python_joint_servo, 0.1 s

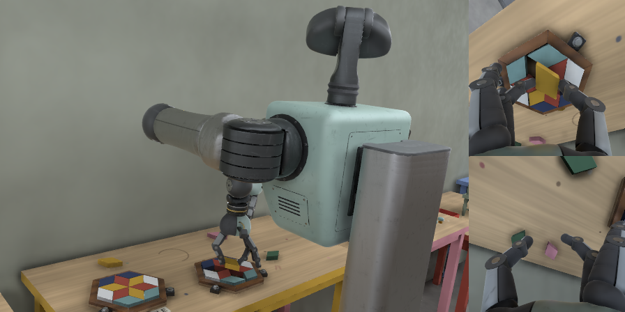R joints 101 39 -122 85 -66 10 16, 586 -302 109, 0 0 -100, -50 87 0, 46, tips 0 -33 145, 23 100 131, 0 31 147, -23 101 131. L joints 91 -1 -111 99 -69 -3 69, 401 -60 69, 0 1 -100, 51 86 1, 34, tips 0 27 145, 23 -78 145, 0 -25 146, -23 -78 146. Torso joints 835. Base. Camera -505 818 646, 72 -67 -20, -67 -74 10
right.servo_j([1.766, 0.686, -2.132, 1.482, -1.145, 0.182, 0.273])
right.gripper.move(0.046)
right.move_thumb(0.000, -0.033, 0.145)
right.move_index(0.023, 0.100, 0.131)
right.move_middle(0.000, 0.031, 0.147)
right.move_ring(-0.023, 0.101, 0.131)
left.servo_j([1.584, -0.012, -1.937, 1.735, -1.213, -0.047, 1.199])
left.gripper.move(0.034)
left.move_thumb(0.000, 0.027, 0.145)
left.move_index(0.023, -0.078, 0.145)
left.move_middle(0.000, -0.025, 0.146)
left.move_ring(-0.023, -0.078, 0.146)
torso.move(0.835)
base.move(0.000, 0.000, 0.000)

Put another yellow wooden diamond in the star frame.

right.servo_j([1.760, 0.683, -2.132, 1.477, -1.141, 0.180, 0.274])
right.gripper.move(0.047)
right.move_index(0.023, 0.103, 0.129)
right.move_ring(-0.023, 0.103, 0.129)
left.servo_j([1.551, -0.065, -1.948, 1.700, -1.206, -0.065, 1.237])
left.gripper.move(0.020)
left.move_thumb(0.000, 0.022, 0.143)
left.move_middle(0.000, -0.015, 0.144)
left.move_ring(-0.023, -0.078, 0.145)
torso.move(0.838)
